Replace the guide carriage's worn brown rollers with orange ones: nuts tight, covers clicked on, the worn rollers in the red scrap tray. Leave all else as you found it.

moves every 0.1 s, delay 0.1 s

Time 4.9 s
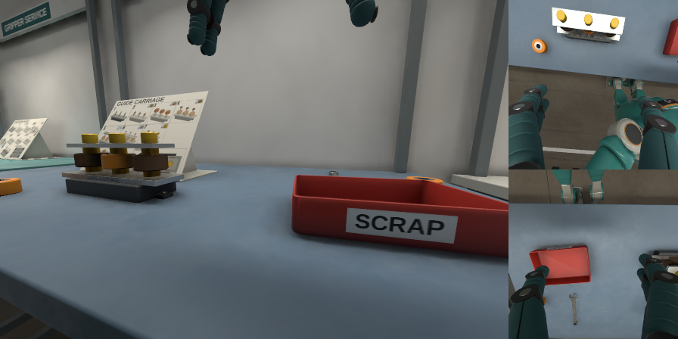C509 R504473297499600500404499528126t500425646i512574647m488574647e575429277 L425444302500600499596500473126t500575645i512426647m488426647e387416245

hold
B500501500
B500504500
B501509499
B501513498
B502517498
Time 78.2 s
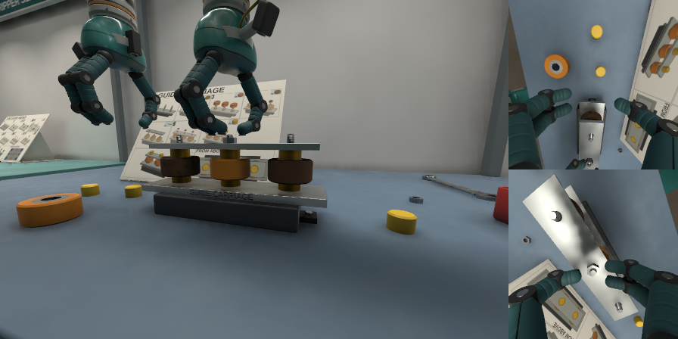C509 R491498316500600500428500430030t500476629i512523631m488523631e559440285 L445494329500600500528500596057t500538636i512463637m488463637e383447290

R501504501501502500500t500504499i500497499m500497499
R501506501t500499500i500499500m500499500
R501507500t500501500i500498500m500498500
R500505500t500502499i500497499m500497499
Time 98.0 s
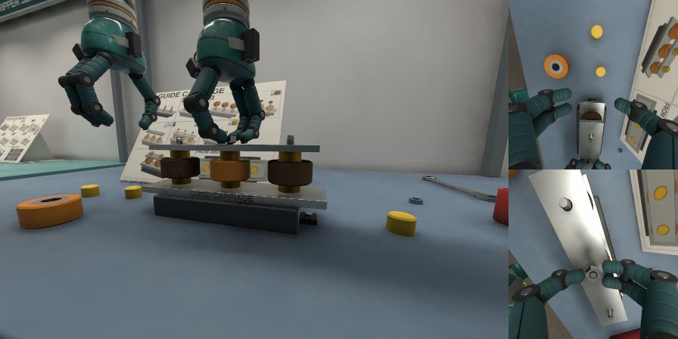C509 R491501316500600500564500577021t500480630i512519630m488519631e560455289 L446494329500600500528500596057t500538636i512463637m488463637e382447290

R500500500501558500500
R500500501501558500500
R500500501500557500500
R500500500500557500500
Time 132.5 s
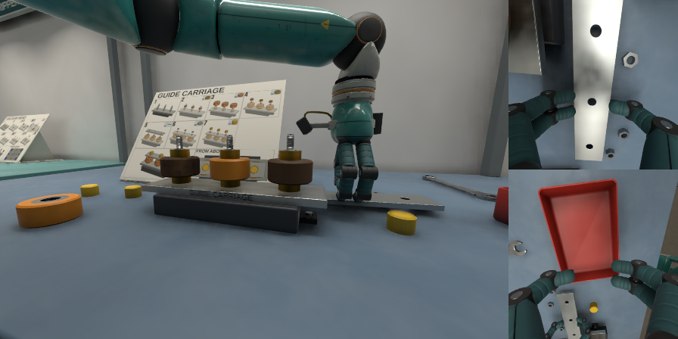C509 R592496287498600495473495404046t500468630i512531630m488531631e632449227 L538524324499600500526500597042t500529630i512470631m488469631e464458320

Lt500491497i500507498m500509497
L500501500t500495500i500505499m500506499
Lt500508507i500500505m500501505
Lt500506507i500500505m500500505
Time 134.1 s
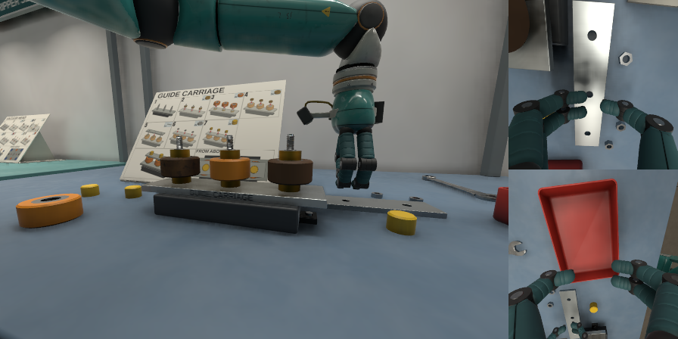C509 R592496287498600495473495404046t500468630i512531630m488531631e632449227 L538519324499600500526500597023t500521630i512481631m488481631e464455319

L500488500t500519515i500479514
Lt500513510
L500500500
hold
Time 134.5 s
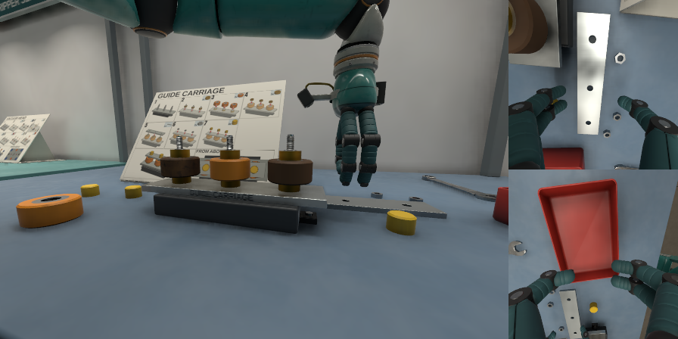C509 R592496287498600495473495404046t500468630i512531630m488531631e632449227 L538513324499600500526500597076t500546645i512452646m488453646e463452319

hold
hold
Lt500503501i500497501m500497501
Lt500511502i500489502m500489502
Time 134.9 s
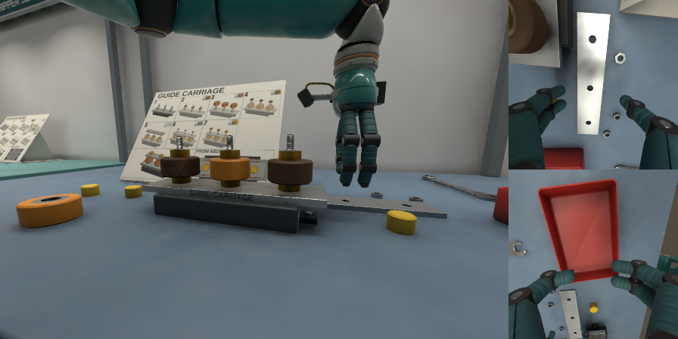C509 R592496287498600495473495404046t500468630i512531630m488531631e632449227 L538513324499600500526500597079t500548646i512452647m488452647e464452319

Lt500521501i500484501m500482501
Lt500524499i500478500m500482500
Lt500516498i500483498m500485498
Lt500508498m500490498
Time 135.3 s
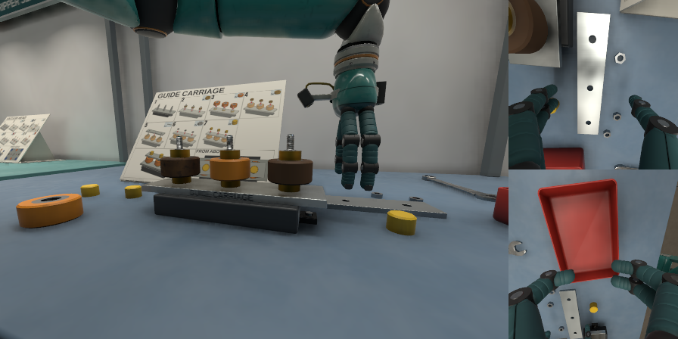C509 R592496287498600495473495404046t500468630i512531630m488531631e632449227 L538513324499600500526500597113t500567647i512436648m488436648e464452319

Lt500503499i500497499
hold
Lt500497500i500503500m500503500
L500506499t500487500i500512500m500512500
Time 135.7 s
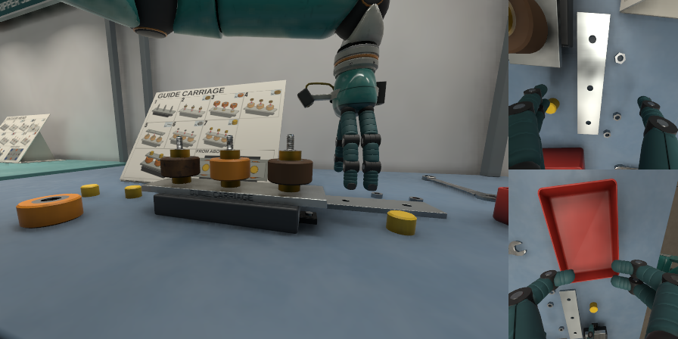C509 R592496287498600495473495404046t500468630i512531630m488531631e632449227 L538513324499600500526500597126t500575645i512426647m488427647e464452319

L499512498t500488500i500512500m500512500
L499515497t500490500i500511500m500511500
L499514497500500499500t500493500i500511500m500511500
L500509498t500494500i500511500m500511500
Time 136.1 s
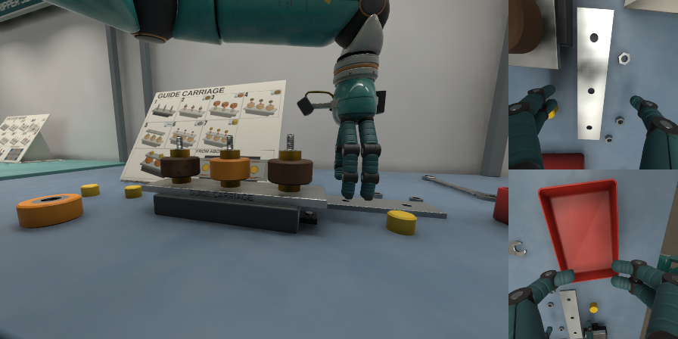C509 R592496287498600495473495404046t500468630i512531630m488531631e632449227 L538517323499600500526500597107t500563646i512438647m488439647e463454319

Lt500494500i500511500m500511500
Lt500494500i500511500m500511500
Lt500493500i500511500m500511500
Lt500492500i500511500m500511500
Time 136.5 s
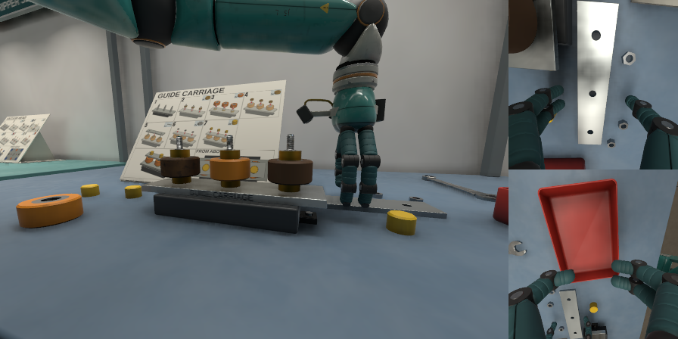C509 R592496287498600495473495404046t500468630i512531630m488531631e632449227 L538520323500600500526500597087t500556646i512451647m488451647e463455320

Lt500492500i500504500m500505500
Lt500491500i500505500m500505500
Lt500491500i500504500
Lt500491500
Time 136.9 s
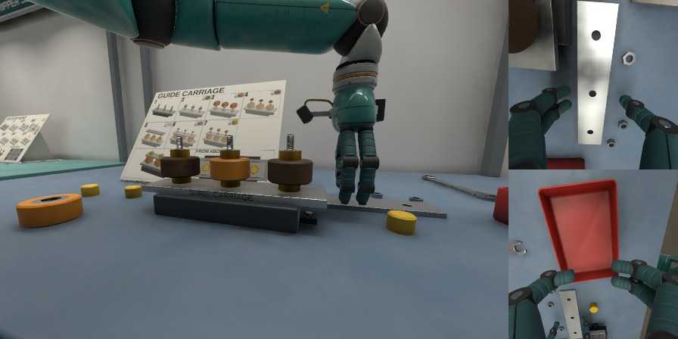C509 R592496287498600495473495404046t500468630i512531630m488531631e632449227 L538520323500600500526500597071t500548646i512459647m488460647e463455320

Lt500499499i500505499m500505499
Lt500493499i500509499m500509499
L500502500t500498500i500502500m500501500
L500505500i500498500m500498500
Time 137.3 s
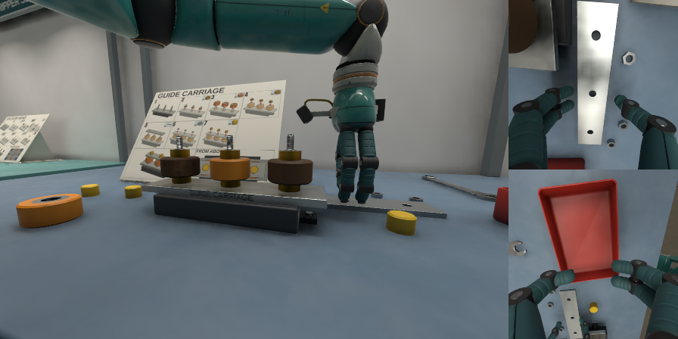C509 R592496287498600495473495404046t500468630i512531630m488531631e632449227 L538520323500600500526500597059t500540646i512464647m488464647e463455320

L500506500
L500506500
L500506500
L500506500
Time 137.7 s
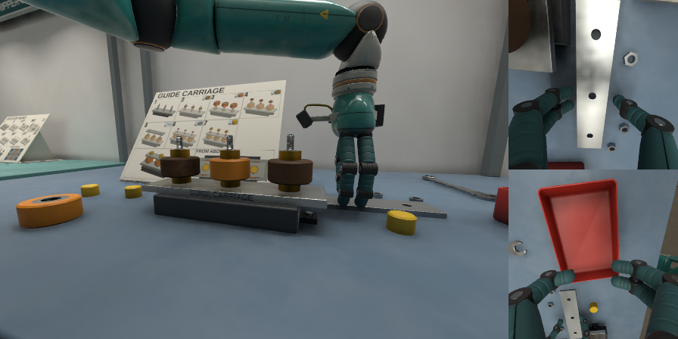C509 R592496287498600495473495404046t500468630i512531630m488531631e632449227 L538522323500600500526500597056t500538646i512464646m488464646e463457320

L500505500
L500505500
L500500500
hold
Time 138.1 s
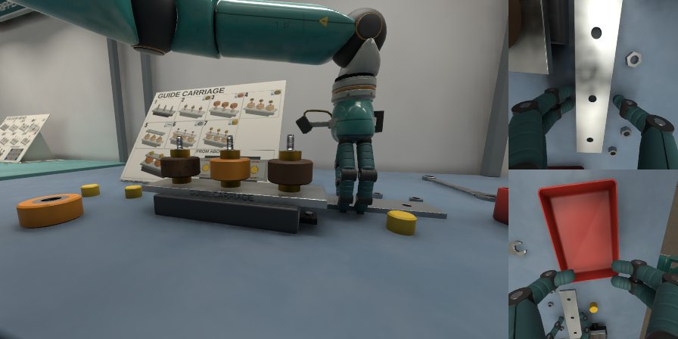C509 R592496287498600495473495404046t500468630i512531630m488531631e632449227 L538524323500600500526500597057t500538646i512464646m488464646e463458320

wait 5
L500502500i500500501
L500505500
L500508500
L500509501
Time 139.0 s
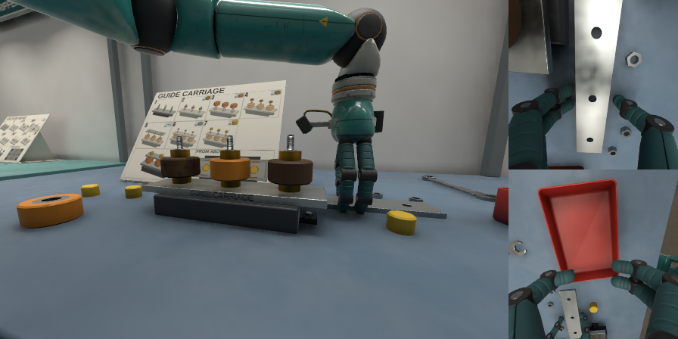C509 R592496287498600495473495404046t500468630i512531630m488531631e632449227 L538524323500600500526500597057t500538646i512463646m488464646e463458320

hold
Lt500500499
L500509500
Lm500500501
Lt500498500i500502501m500502501
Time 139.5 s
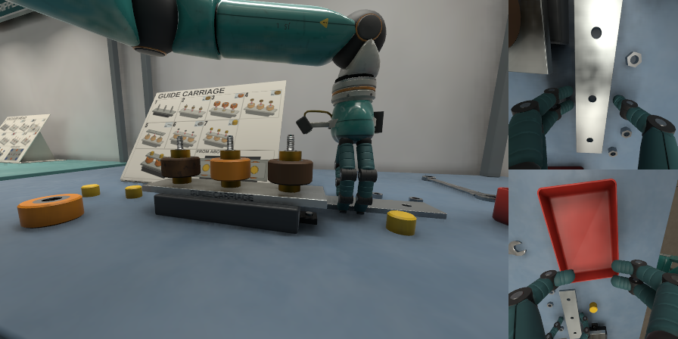C509 R592497287498600495473495404046t500468630i512531630m488531631e632449227 L538524323500600499526501597057t500538645i512463646m488464646e463458320

Lt500495501i500505501m500505501
hold
L500508501t500495500
Lt500495500i500505500m500505500
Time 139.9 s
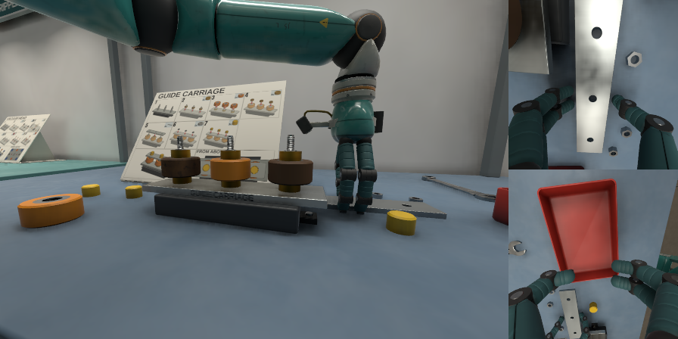C509 R592496287498600495473495404046t500468630i512531630m488531631e632449227 L538524323500600499526501597055t500536646i512464646m488465647e463458320

Lt500494500m500505500
L500508501501500500500t500495500i500501500m500501500
Lt500495500
Lt500494500i500499500
L500509500
Lt500492498i500505499m500506499
Lt500483495i500514498m500514498
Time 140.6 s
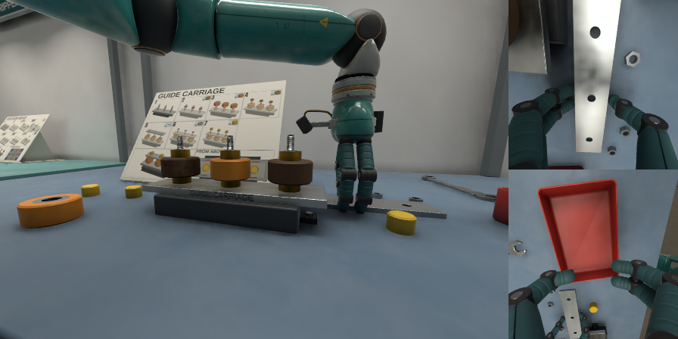C509 R592496287498600495473495404046t500468630i512531630m488531631e632449227 L538524323501600500526500597049t500530646i512464646m488464646e463458320

Lt500474490i500521496m500521495
L499508499m500520496
Lt500474491i500520497m500521496
Lt500475491i500520496
L499509500
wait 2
L499506500
L499504499
L500501499
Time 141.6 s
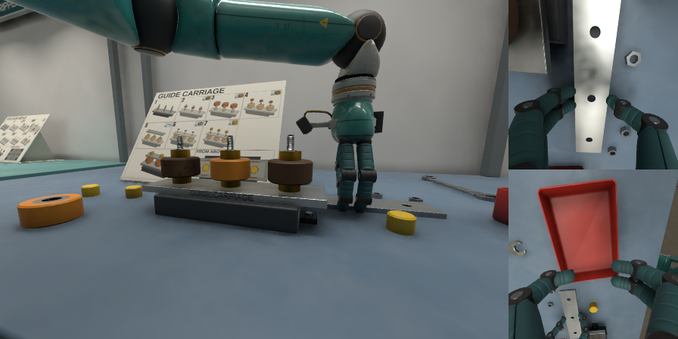C509 R592496287498600495473495404046t500468630i512531630m488531631e632449227 L538524323501600500526500597043t500527645i512467646m488467646e463458320

L501498499
L503496500t500484494i500516497m500517496
L505494500t500482494i500514497m500515497
L508492501t500482493
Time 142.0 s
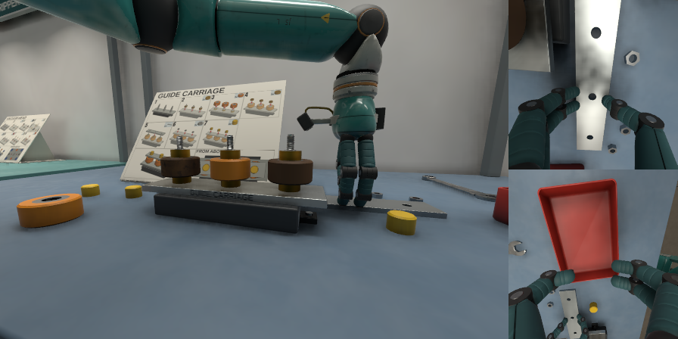C509 R592496287498600495473495404046t500468630i512531630m488531631e632449227 L538523323500600500526500597031t500521643i512473645m488473645e464457320

L510491503t500481493i500515496m500516496
L510493506t500480491i500516495m500517494
L510494509
L510495512
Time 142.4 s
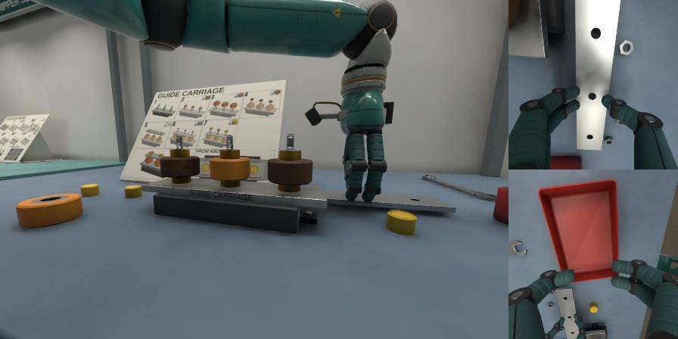C509 R592496287498600495473495404046t500468630i512531630m488531631e632449227 L541521324500600500526500597031t500521644i512473646m488473646e467457318

L509497513
L508498513
L508499513
L507499511
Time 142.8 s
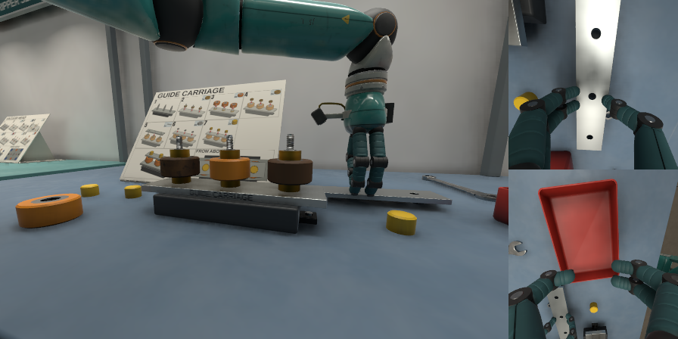C509 R592496287498600495473495404046t500468630i512531630m488531631e632449227 L546520329500600500526500597031t500521644i512473646m488473646e472458317

L505500509
L503502506
L501504502
L500505500
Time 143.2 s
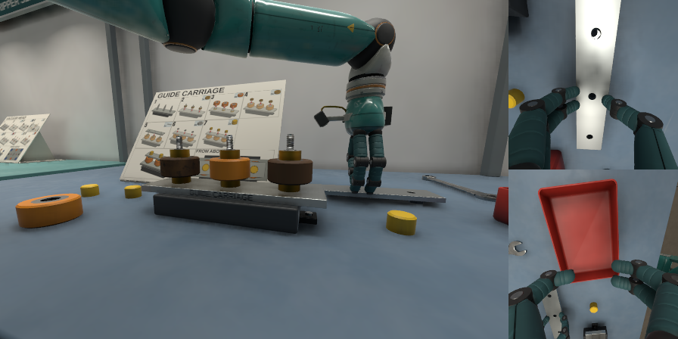C509 R592496287498600495473495404046t500468630i512531630m488531631e632449227 L548520334500600500526500597031t500521644i512473646m488473646e476459316

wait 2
L500506500t500483493i500514496m500514496
Lt500500499i500501500m500501500
Lt500521502i500485501m500485501
L500504500t500528502i500479501m500479501
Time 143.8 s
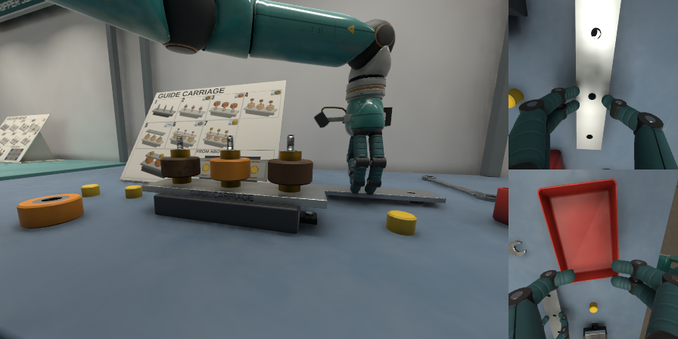C509 R592497287498600495473495404046t500468630i512531630m488531631e632449227 L549520334500600500526500597031t500521644i512473646m488473646e476459316

L500500500t500531501i500476501m500476500
L500492500t500516499i500486499m500486499
L500484500t500505499i500496499m500496499
L500483500t500499500
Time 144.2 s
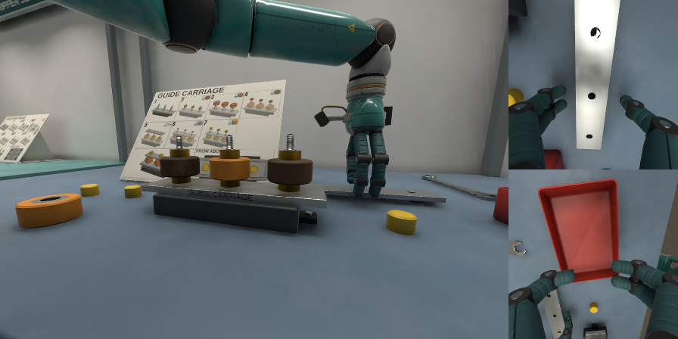C509 R592496287498600495473495404046t500468630i512531630m488531631e632449227 L549519334500600500526500597082t500550646i512451647m488451647e476458316

L500489500i500501500
L500496500
hold
hold
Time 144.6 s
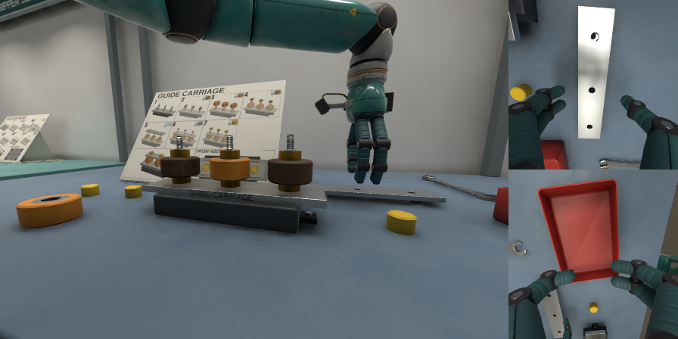C509 R592496287498600495473495404046t500468630i512531630m488531631e632449227 L549514334500600500526500597081t500549645i512451646m488451646e476456315

Lt500501501i500499501m500499501
Lt500508502i500493502m500493502
Lt500517502i500488502m500488502
Lt500519500i500479500m500479500
Lt500517499i500485500m500485500
Li500487498m500487498
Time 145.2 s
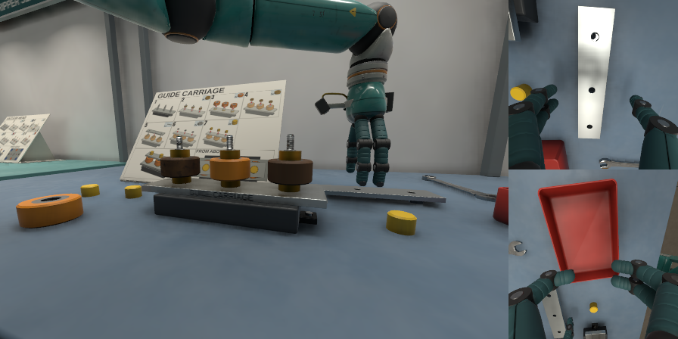C509 R592496287498600495473495404046t500468630i512531630m488531631e632449227 L549514334500600500526500597114t500567647i512436648m488435648e476456315

Lt500507499
Li500496499
Lt500501499
R495500501 L500494500t500491499i500509500m500509500
